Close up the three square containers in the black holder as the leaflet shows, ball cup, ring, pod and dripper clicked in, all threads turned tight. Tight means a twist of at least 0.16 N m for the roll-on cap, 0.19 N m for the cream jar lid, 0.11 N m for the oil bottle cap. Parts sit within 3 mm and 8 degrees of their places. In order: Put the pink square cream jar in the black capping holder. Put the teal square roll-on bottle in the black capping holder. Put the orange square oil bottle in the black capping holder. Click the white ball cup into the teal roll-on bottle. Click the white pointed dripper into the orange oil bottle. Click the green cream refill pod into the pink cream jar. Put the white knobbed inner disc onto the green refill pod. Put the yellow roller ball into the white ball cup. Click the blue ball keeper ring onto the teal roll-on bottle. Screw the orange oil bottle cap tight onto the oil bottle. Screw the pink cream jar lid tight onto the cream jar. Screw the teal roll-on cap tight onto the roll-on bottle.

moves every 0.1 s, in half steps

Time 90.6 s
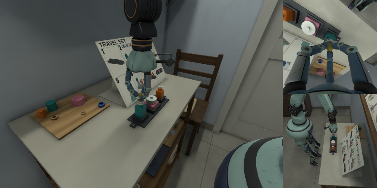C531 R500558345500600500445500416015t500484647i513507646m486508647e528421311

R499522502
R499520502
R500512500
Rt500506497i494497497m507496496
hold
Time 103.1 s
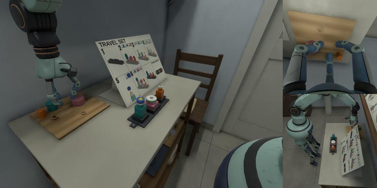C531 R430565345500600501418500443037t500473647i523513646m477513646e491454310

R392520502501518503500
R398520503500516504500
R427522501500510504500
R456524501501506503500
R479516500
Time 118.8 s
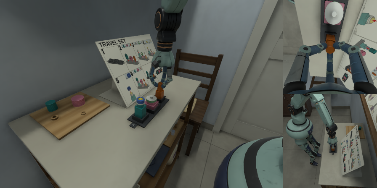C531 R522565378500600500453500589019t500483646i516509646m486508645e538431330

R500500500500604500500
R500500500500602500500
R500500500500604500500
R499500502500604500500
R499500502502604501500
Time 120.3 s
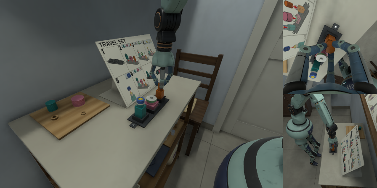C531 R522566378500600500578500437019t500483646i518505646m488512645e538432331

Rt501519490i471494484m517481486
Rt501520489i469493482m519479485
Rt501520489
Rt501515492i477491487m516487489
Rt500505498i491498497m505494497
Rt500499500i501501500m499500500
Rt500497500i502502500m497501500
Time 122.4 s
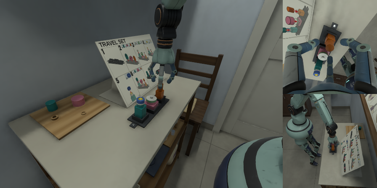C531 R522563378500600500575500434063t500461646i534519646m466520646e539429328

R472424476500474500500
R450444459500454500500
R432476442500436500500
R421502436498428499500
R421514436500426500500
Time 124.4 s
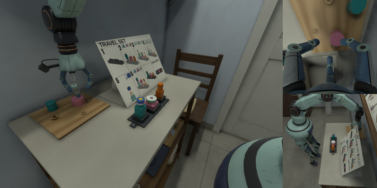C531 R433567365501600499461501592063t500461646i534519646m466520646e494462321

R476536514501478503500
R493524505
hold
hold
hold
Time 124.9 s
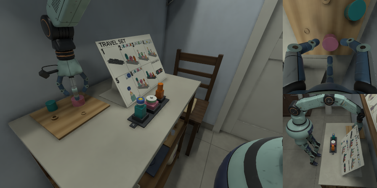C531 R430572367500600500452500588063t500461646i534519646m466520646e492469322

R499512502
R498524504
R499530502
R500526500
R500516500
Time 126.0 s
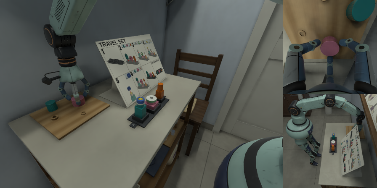C531 R430579367500600500452500588056t500464646i531518646m469518646e491473323

Rt500504500i496498500m504497500
Rt500504500i496498500m504498500
Rt500504500m504498500
Rt500499500i499500500m499500500
Rt500504499i493496498m507496498
Rt500511497i486492495m514491495
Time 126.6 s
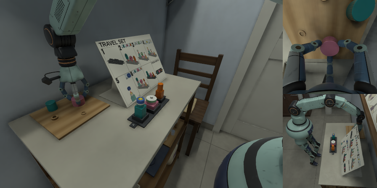C531 R430579367500600500452500588049t500467646i528516646m472516646e491473323

Rt500516495i481489493m520489492
R501490498500498500500
R506470497500494500500i483490493
R526458487500472500500m518489492
R558460473501440498500
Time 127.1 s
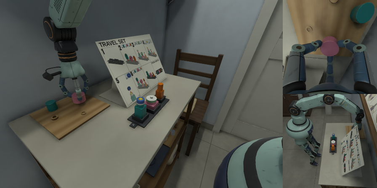C531 R434573365500600500439500579046t500469646i526515646m473516646e493467322

R583462461501416498500
R591466459500406500500
R595470461501402498500
R596472464499402497500
R597470469499402497500
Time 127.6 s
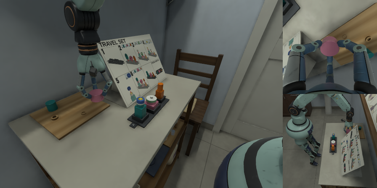C531 R459564355499600500400499502046t500469646i526515646m474515646e506441317

R597470478499402497500
R595472489499404497500
R595472498499404497500
R598470509501402498500
R600470517501402498500
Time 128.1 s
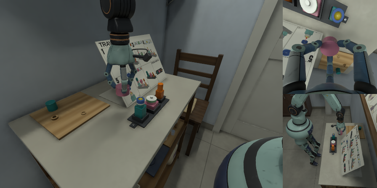C531 R485555355499600500438499422046t500469646i527515646m474515646e521426313

R599472523501402498500
R597472526500402496500
R591492525500408496500
R580526521501422498500
R557548518501444498500
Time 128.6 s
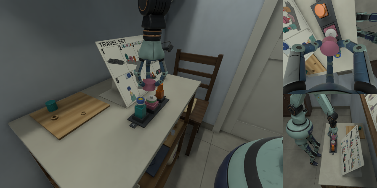C531 R508554361499600500509500400046t500469646i527515646m474515646e534421315

R525550509501474498500m517488493
R505538503
R500518500
R500504500500500500500
hold
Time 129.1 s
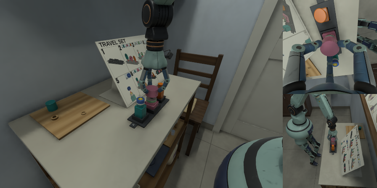C531 R511562362500600500521500402046t500469646i526515646m473515646e533425321

hold
R499508497
R499520497
R499526497
R500526500
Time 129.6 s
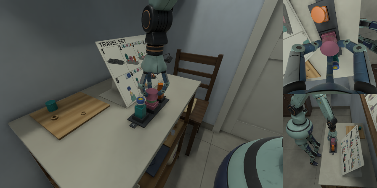C531 R511566361500600500521500402046t500469646i526515646m473515646e532427322

R500526500
R500524500
R500514500
hold
hold
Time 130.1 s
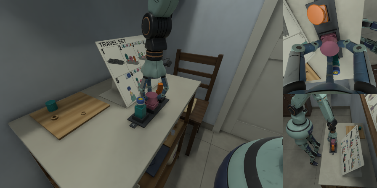C531 R511570361500600500521500402046t500469646i526515646m473515646e530430325

R500502500500542500500
R498504499500586500500
R498504499500602500500
R500504500500606500500
R500504500499606502500
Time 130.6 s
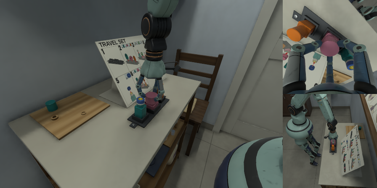C531 R511570361500600500445500417046t500469646i526515646m473515646e530430325

R499502502499604502500
R499504502500604500500
R500504500500604500500
R500502500499604502500
R499504502499604502500
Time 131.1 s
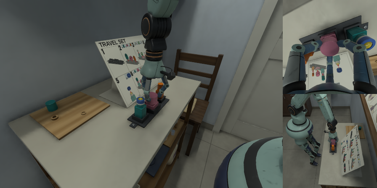C531 R511570361500600500401500489046t500469646i526515646m473515646e530430325

R499504502499604502500
R500502500500606500500
R502504501500606500500
R501504503499604502500
R502502501499606502500
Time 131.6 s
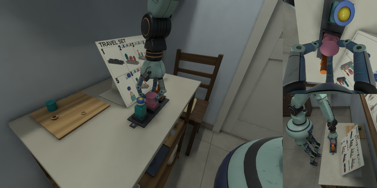C531 R511570362500600500443500582046t500469646i527515646m474515646e530430325

R500504500500602500500
R500504500500602500500
R502502501500602500500
R502504501500606500500
R500504500502604501500i483491493m516487492
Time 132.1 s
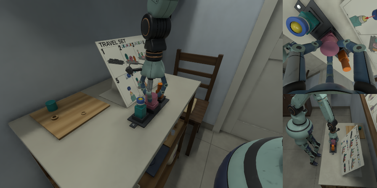C531 R511570362500600500525500597046t500469646i527515646m473515646e530430325

R500502500502604501500
R502502501499606502500
R502504501499604502500
R500504500500606500500
R501502498500602500500
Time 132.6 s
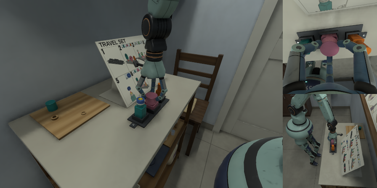C531 R511570362500600500597500524046t500468646i526515646m473515646e530430325

R501502498500604500500
R500504500500604500500
R500502500500602500500
R500502500500602500500
R500504500500598500500
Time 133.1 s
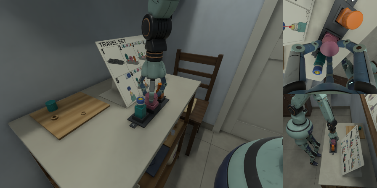C531 R511570362500600500575500434046t500468646i526515646m473515646e530430325

R500502500500562500500
R500502500500522500500
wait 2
Rt500512496i488493496m513491495
Rt500504499i496497499m505497499
Rt500499500i501500500m499500500
Rt500497500i503501500m497501500
Rt500495500i504502500m496502500
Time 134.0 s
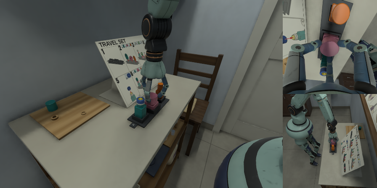C531 R511571361500600500562500421050t500466646i528516646m471516646e530430325

Ri503502500
Ri503502500m498502500
hold
Ri502501500m499502500
hold
R500498500500492500500
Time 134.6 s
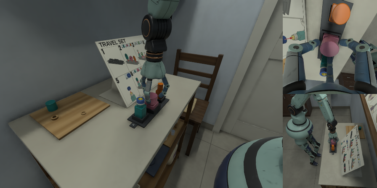C531 R511571362500600500563500422059t500462646i532518646m467519646e530431325

R500498500500460500500
R500500500500424500500t500499500
R500500500500404500500
R500500500501398498500
R500500500501398498500
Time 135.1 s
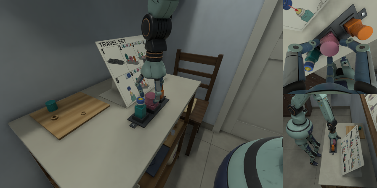C531 R511571362500600500599500488060t500462646i532519646m467519646e530430325

R500500500500394500500
R500500500500394500500
R500500500500396500500
R500500500500396500500
R500500500501396498500
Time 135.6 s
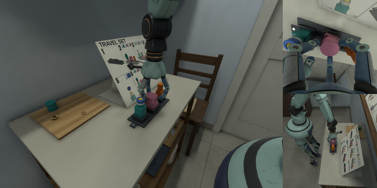C531 R511570362500600500565500576060t500462646i532519646m467519646e530430325

R500500500501396498500
R500500500500394500500
R500500500498396499500
R500500500500396500500
R500500500500396500500
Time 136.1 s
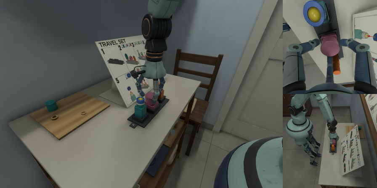C531 R511570362499600500473500596060t500462646i532519646m467519646e530430325

R500500500501396498500
R500500500501396498500
R500500500500394500500
R500500500500396500500
R500500500500396500500
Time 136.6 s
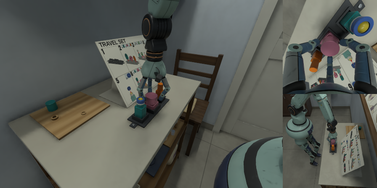C531 R511570362500600500405500531060t500462646i532519646m467519646e530430325

R500500500501398498500
R500500500501410498500
R500500500500446500500
hold
hold
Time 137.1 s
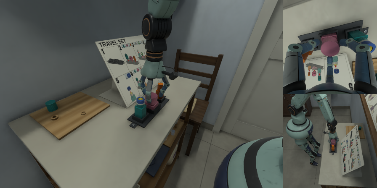C531 R511570362500600500402500478060t500462646i532519646m467519646e530430325

hold
Rt500505500i496498500m504498500
hold
Rm504498500
Rt500504500i497498500m504498500
Rt500504500i497498500m504497500
Rt500504500i500500501m499500500
Rt500504499i494497499m506496498
Rt500515495i480489492m520488492
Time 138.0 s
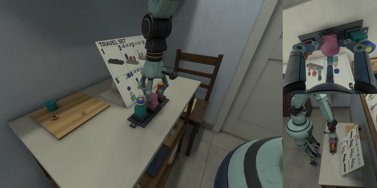C531 R511570362500600500402500478048t500469647i528516647m472516646e530430325

Rt500524489i469482483m532482483
Rt500527487i467481480m534480480
R500500500500522500500i468482481
R500502500500562500500
R500502500500590500500t500525488
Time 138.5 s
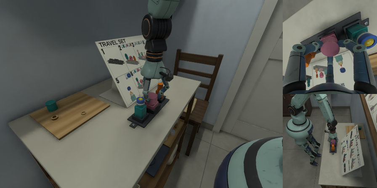C531 R511571362500600500400500509045t500471646i527515646m474517646e530431325

R500502500500600500500
R499502502500598500500
R499502502499600502500
R500502500499598502500
R500502500500602500500
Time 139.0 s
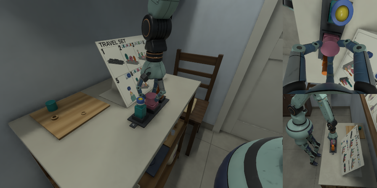C531 R511571361500600500448500585045t500471646i527515646m474517646e530431326

R499502502500602500500
R499502502499600502500
R499502502499600502500i467483481m531479481
R500502500500600500500
R500502500500598500500
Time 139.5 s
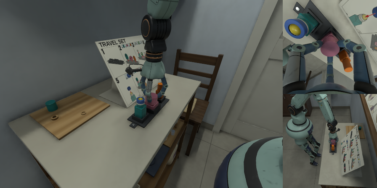C531 R511571361500600500530500595045t500470646i527515646m474516646e530431326

R502502501500600500500
R502502501500600500500
R500502500500598500500
R500502500502600501500
R502502501502600501500
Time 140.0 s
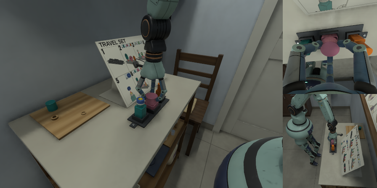C531 R511571361500600500594500533045t500470646i526515646m474516646e530431326

R502502501499602502500
R500502500499600502500
R500502500500586500500i466485481
R502502501500568500500
R502502501500544500500
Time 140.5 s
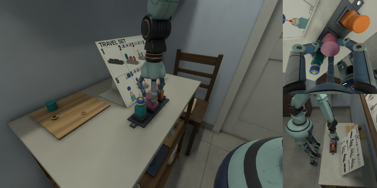C531 R511571361500600500588500453045t500470646i529511646m476518645e530431326

R502502501500520500500i463490481m528476482
Ri461492481m526473482
Ri461493480m525472482
Ri460494481m525471482
Rt500513495i478495492m515487493
Rt500501500i500499500m501500500
Rt500498500i502501500m499501500
Rt500496500i503502500m497502500
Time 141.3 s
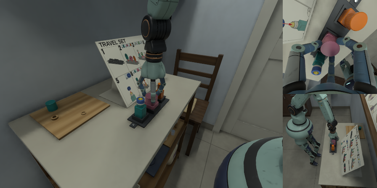C531 R511571361500600500584500446049t500468646i532509646m476521646e530431326

Ri503503500m497501500
Rt500498500i502502500
hold
Rt500499500i500504500m496499500
Rt500498501i499505501m495498501
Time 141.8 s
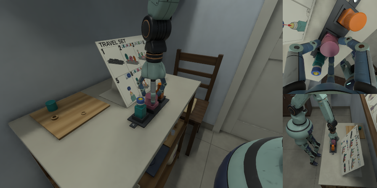C531 R511571362500600500584500446056t500465646i534514646m472521646e530431326

Ri499505501m496498501
Rm497498501
Rt500499500i499502500
R500492500
R500482500
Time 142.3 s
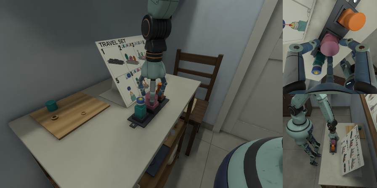C531 R511570362500600500584500446059t500462647i533518647m468519647e530431326

R500476500
R500474500
R500478500
R501490498
R500498500
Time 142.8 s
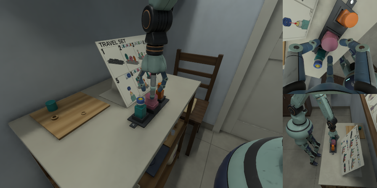C531 R511565362500600500584500446059t500462647i532518647m468519647e532427322

hold
hold
R498478499t500505500i496498500m505497500
R494456494500496500500
R474448472500478500500t500505500i496498500
R451456448500458500500t500504499i495497499m505497498
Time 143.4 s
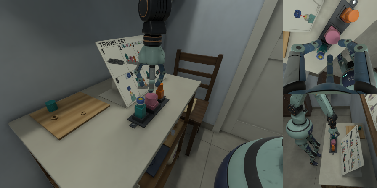C531 R508558359500600500588500452050t500467647i529517646m472517647e533423317

R426480439502442501500t500511497i486492496m514492495
R412502444502430501500t500500501i499500500m499500500
R400514465502420501500t500497501i503502501m496502502
R392516488501416503500
R391516504501414503500
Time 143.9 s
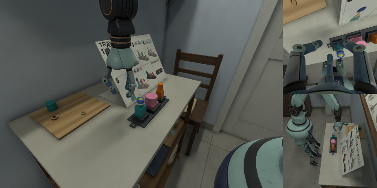C531 R481557348499600501597501525046t500469647i526515646m474515647e522424310

R390516512502414501500
R388516516502412501500
R391516515504414502500
R391516515504414502500
R393516516504416502500
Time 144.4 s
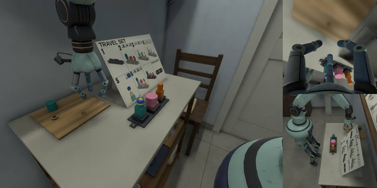C531 R454561351498600502554500584046t500469646i527516646m473516647e506438313

R391516515505414503500
R391516515505414503500
R389516514506412501500
R388516516506412501500
R391516515506416501500
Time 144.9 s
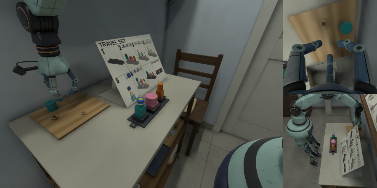C531 R424566354496600503475496597046t500469646i527516646m473516647e491459314

R398518515506420501500
R426522509504440500500
R453524506504462502500
R479514505504484502500
R494504503502496501500
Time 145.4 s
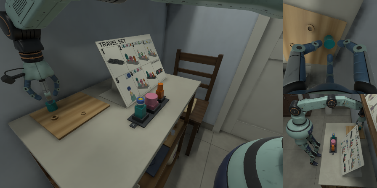C531 R407571356494600504433494574046t500469646i527516646m473516647e483483314

hold
R500502500499500502500
R500500500
hold
R500502500
